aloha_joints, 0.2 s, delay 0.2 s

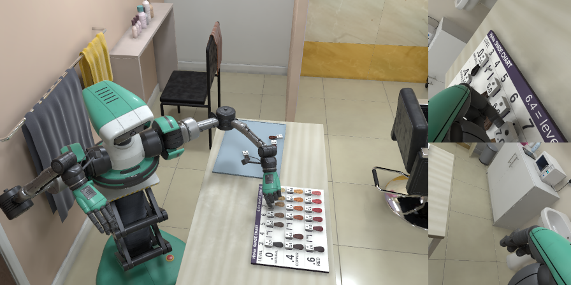R joints 122 55 -61 100 -87 97 -155, 502 -206 1171, 1 1 -100, 92 38 1, 96, tips 15 -12 123, 21 106 124, 4 106 125, -13 107 122, -28 104 102. L joints 124 101 -107 103 100 -56 -43, 484 488 879, 15 18 -97, -80 60 -1, 11, tips 16 -29 124, 15 -65 125, 7 -45 62, -10 -43 56, -22 -41 51. Torso joints 161. Base. Camera 1506 -322 2191, -70 37 -61, 48 88 -2
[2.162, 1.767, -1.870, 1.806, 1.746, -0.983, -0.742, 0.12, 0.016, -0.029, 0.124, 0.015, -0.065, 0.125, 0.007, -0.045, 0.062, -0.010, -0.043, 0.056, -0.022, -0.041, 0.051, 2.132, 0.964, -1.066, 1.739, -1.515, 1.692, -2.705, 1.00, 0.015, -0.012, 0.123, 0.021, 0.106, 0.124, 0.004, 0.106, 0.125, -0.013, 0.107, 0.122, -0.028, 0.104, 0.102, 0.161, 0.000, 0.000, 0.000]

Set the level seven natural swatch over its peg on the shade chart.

[2.144, 1.764, -1.887, 1.805, 1.746, -0.948, -0.750, 0.00, 0.016, -0.040, 0.121, 0.017, -0.054, 0.122, 0.007, -0.045, 0.062, -0.010, -0.044, 0.056, -0.021, -0.041, 0.051, 2.132, 0.965, -1.066, 1.739, -1.514, 1.692, -2.705, 1.00, 0.015, -0.012, 0.123, 0.021, 0.106, 0.124, 0.004, 0.106, 0.125, -0.013, 0.107, 0.122, -0.028, 0.104, 0.102, 0.161, 0.000, 0.000, 0.000]
